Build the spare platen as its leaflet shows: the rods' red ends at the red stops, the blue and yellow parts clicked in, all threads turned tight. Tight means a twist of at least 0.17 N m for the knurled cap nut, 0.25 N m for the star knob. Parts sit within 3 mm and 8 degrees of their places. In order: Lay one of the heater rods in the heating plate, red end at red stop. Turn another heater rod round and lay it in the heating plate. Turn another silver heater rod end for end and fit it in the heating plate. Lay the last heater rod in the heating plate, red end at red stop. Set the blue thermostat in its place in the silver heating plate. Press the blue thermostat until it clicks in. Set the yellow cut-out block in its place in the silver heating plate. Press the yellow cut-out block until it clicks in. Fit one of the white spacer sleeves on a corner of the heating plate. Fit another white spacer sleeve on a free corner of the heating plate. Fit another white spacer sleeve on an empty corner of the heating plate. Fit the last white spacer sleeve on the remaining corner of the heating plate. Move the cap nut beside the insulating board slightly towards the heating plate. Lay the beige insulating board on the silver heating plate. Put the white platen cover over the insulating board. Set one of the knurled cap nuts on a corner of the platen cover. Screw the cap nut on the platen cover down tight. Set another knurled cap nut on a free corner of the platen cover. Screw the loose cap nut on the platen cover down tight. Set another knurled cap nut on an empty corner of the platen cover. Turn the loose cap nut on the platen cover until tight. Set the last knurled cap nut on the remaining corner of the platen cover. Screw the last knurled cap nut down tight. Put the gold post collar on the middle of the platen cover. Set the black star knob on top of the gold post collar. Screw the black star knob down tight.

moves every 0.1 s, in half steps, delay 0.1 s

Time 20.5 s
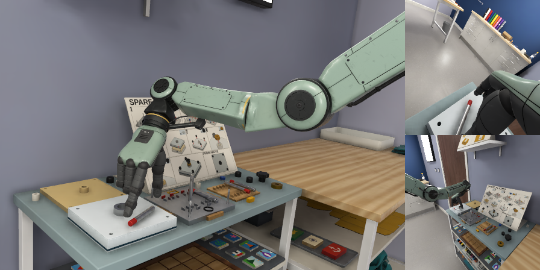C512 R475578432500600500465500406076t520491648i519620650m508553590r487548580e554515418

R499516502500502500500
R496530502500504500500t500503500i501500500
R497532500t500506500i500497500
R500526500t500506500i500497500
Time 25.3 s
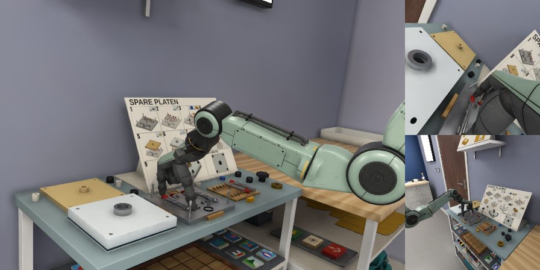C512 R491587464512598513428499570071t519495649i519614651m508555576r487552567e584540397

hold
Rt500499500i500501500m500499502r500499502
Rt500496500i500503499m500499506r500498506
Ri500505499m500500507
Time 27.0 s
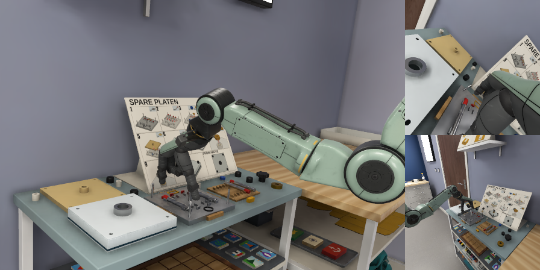C512 R492577465511598513428499569078t519490648i519622649m508553590r487549579e584540399

R559476562495500504500
R575482581494498505500
R583490587493498507500
R583496587494500505500
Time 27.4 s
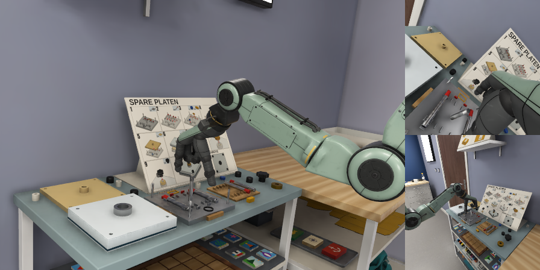C512 R509572482507599508427499569078t519490648i519622649m508553590r487549579e590541404

R583504587494500505500
R583512587494498505500
R581518586494498505500
R576522582494500505500
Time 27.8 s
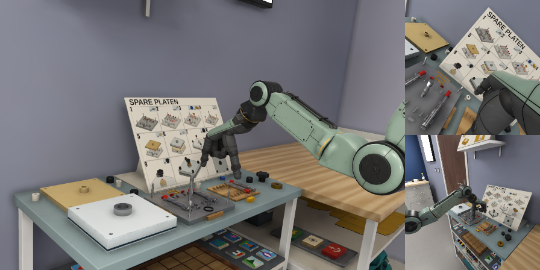C512 R525574498503600503427500568078t519490648i519622649m508553590r487549579e596540413

R560530563495500504500
R541534542498500503500
R521532522
R507526507
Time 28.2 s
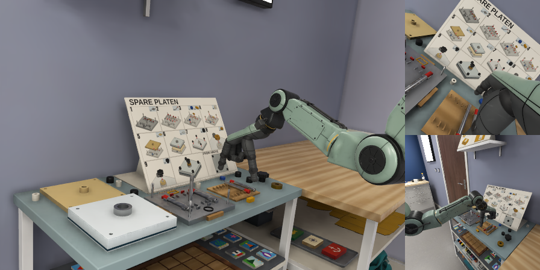C512 R537581511500600500426500568078t519490648i519622649m508553590r487549579e599538418

R502514501
hold
hold
hold
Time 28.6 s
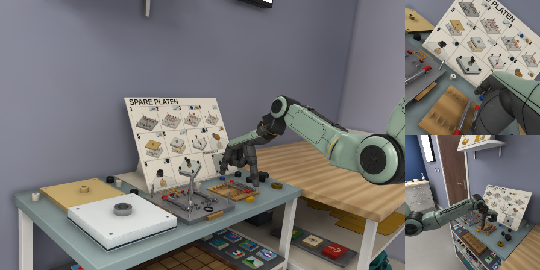C512 R537584511500600500427500568078t519490648i519622649m508553590r487549579e599539417

R498514499
R498528499500502500500t500503500i500497500
R500532500t500506500i500494500
R500528500t500506500i500494500
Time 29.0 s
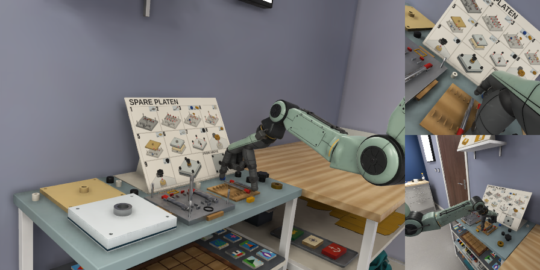C512 R537588511500600500427500568073t519493649i519618650m508553590r487549579e600539417

R500516500t500505500i500494500
Rt500505500i500494500
Rt500503500i500494500
Rt500508501i500493501m500500499
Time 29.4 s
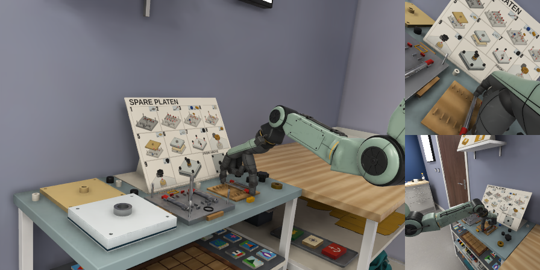C512 R537591511500600500427500568067t520497648i519612649m508553590r487549579e600539417

Rt500516502i501486502m500499496r500500497
Rt500523502i501480502
Ri501479501m500500496r500500496
Rt501521501i501478501m500500496r500500497
R500496500m500500496r500500497
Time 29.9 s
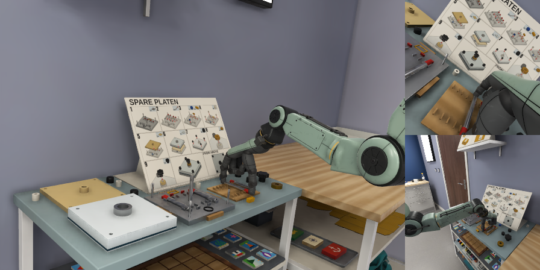C512 R537590511500600500427500568064t519499649i519612650m508552585r487549576e600539417

R500482500m500500496r500500497
R498462499m500500496r500500497
R489444485500506500500m500500496r500501497
R476436468500514500500
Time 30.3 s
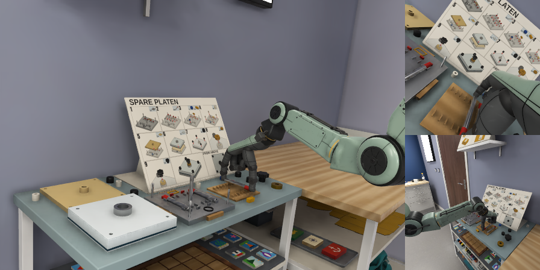C512 R536585511500600500428500569064t519499649i519612650m508552580r487549572e599539416

R457440444498524499500m500501497r500501497
R442444424498532499500
R433450412500536500500
R428454409500538500500m500501499r499502499
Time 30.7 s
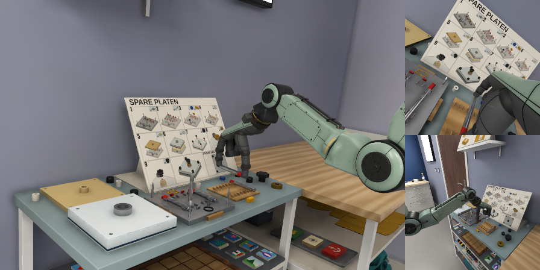C512 R526571497500600500443500582064t519499649i519612650m508553576r487550569e595541408

R427462406498538499500
R427470403498540499500
R425482402498540499500
R424492401498540499500
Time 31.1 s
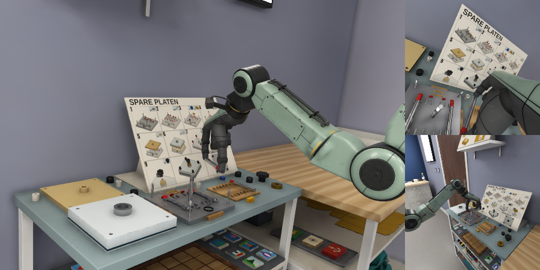C512 R510564477500600501470499596065t520499649i519612650m508554576r486552568e586540401

R423504402498542499500
R423516402498542499500
R424526403500540500500
R427534406500538500500
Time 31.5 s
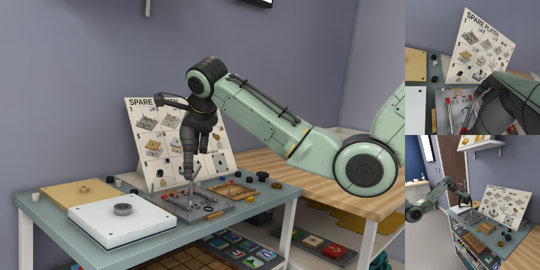C512 R491567452500600501506499600065t520499649i519612650m508554576r486552568e571535394

R434538413497536500500
R440538422497532500500
R453542439499526502500
R466546455499520502500
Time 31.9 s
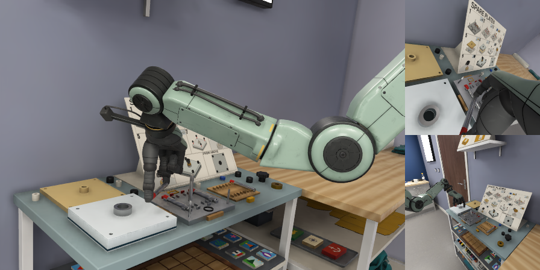C512 R478576435500600501530499595065t520499649i519612650m508554576r486552568e557527389

R482546474499510502500
R493542490
R500530500499500502500
R502510501
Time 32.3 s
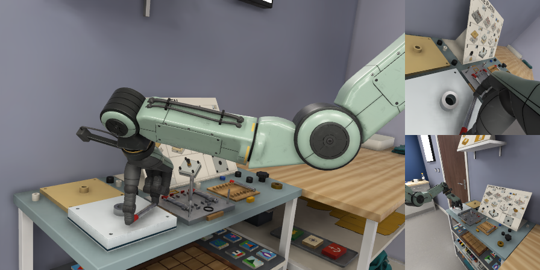C512 R475584432500600501535499594065t520499649i519612650m508554576r486552568e554525388

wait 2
Rt500519501i501480501r500500499
Rt500508501i501491501
Rt500499500i500501500r500500501
R500502500r500500501
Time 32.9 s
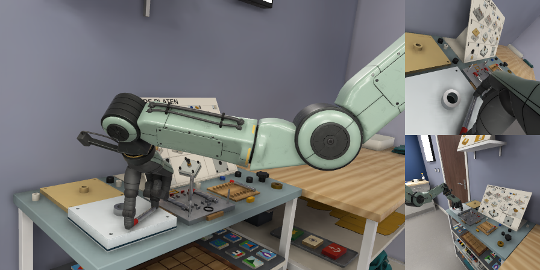C512 R475585432500600500535500594066t519498649i519613650m508554576r486552567e554525388

Ri500501500
R500500500t500499500
Rt500498500i500501500
Rt500494500i500506500m500499502r500499501
Rt500493499i500508499m500499507r500498505
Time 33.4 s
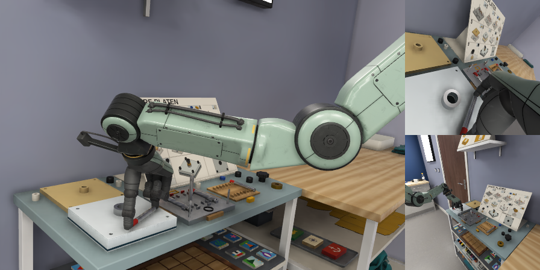C512 R475585432500600500535500594072t519494649i519617650m508554576r486552568e554525388

Rt500496500m500498509r501497508
Ri500502500m500499509r501498508
Rm500500507r500499506
Rr500500504
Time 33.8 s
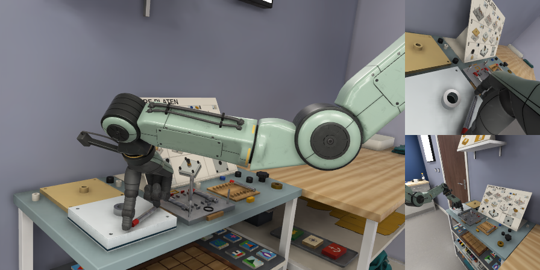C512 R475585432500600500535500594078t519490648i519623649m508552586r487549577e554525388

hold
Rm500500501r500500501
Rm500500501
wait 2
R500480500i500499500
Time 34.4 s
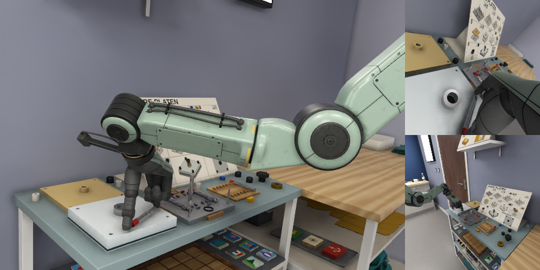C512 R475585432500600500535500594078t519491649i519622649m508552589r486549579e554525388

R500462500500496500500
R500456500500478500500
R500462500500458500500
R500476500500440500500
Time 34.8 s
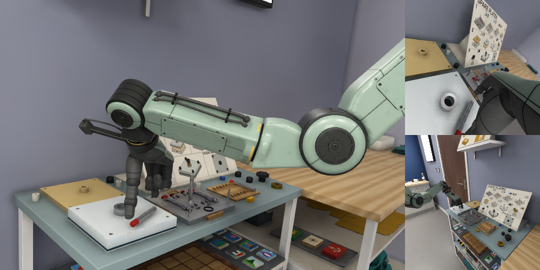C512 R475576432500600500519500598077t519491649i519621649m508552590r486549579e558528388

R502492501500428500500
R502498501500422500500
R500498500500422500500
R500498500500426500500
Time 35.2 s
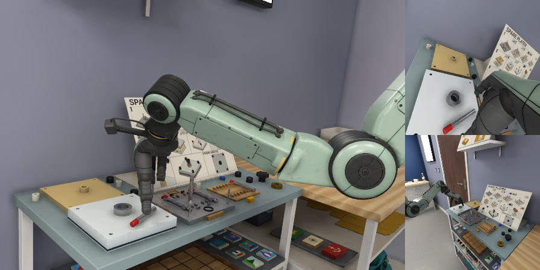C512 R475575432501600500462500593077t519491649i519621649m508552590r486549579e572537388

R500498500500428503500
R500498500500432503500
R500500500499434502500
R500500500497436500500
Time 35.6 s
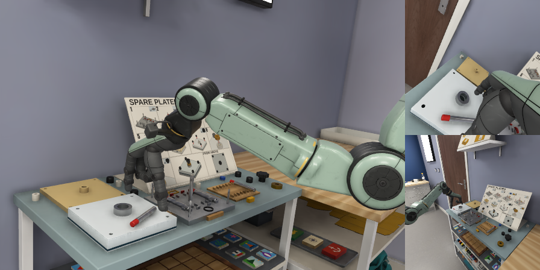C512 R475574432500600501421500561077t519491649i519621649m508552590r486549579e581540391

R500498500499436502500
R499498502499436502500
R499498502499436502500
R500498500498434499500
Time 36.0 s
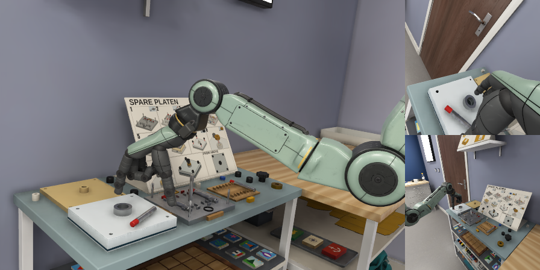C512 R475574432500600501401500516077t519491649i519621649m508552590r486549579e581540396

R502498501498432499500
R499498502497430500500
R499498502498428499500
R500498500498426499500
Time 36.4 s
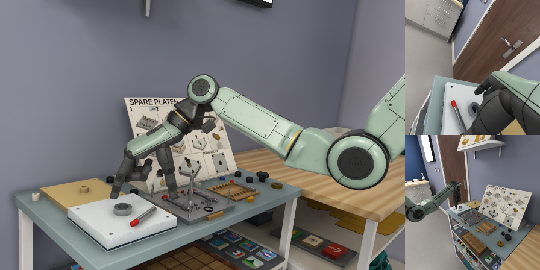C512 R475574432500600501407500463077t519491649i519621649m508552590r486549579e574534405

R500498500498424499500
R500498500498422499500
R500500500498426499500
R500506500498432499500
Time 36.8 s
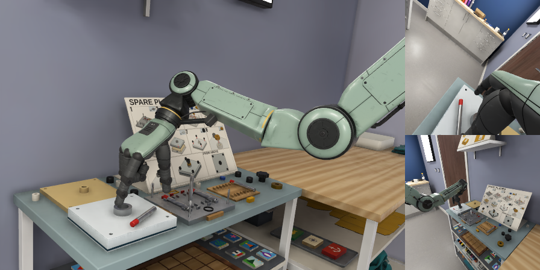C512 R475574432500600500443500418077t519491649i519621649m508552590r486549579e561523414

R500514500498448499500
R500522500500474500500
R502520501500492500500
R503510500
